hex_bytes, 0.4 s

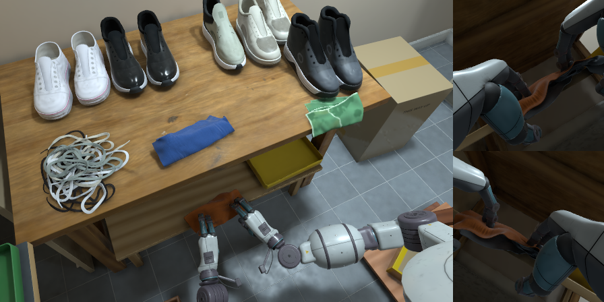R 63 1145 475, -52 57 63, -37 -82 44, 64, tips 21 16 154, 30 100 155, 6 99 155. L -59 1151 417, -17 52 84, 10 85 -51, 65, tips 22 -18 153, 29 -99 155, 6 -108 154. Base. Camera 1495, 1 83 56, 100 -1 0

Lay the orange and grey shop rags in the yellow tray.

80583D8147748108199398018298007FF7C38017FF7BF8028047C081A90080C7F784C8037CF80080083F801800800800800800800
